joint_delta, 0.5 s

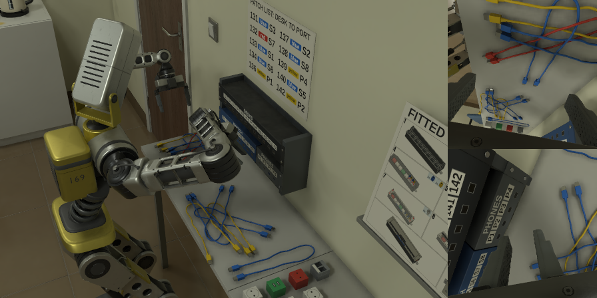R joints 122 44 -108 128 73 -83 -38, 444 -163 272, 60 -13 -79, -69 -58 -43, 28. L joints 88 75 -87 82 121 -87 -85, 431 381 187, -1 -53 -85, 100 -2 1, 110. Torso joints 371. Base. Camera -209 -1341 1245, 37 73 -57, 89 -45 0

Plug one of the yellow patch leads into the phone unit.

R375415369385530376686500 L500500500500500499500500 B500500500
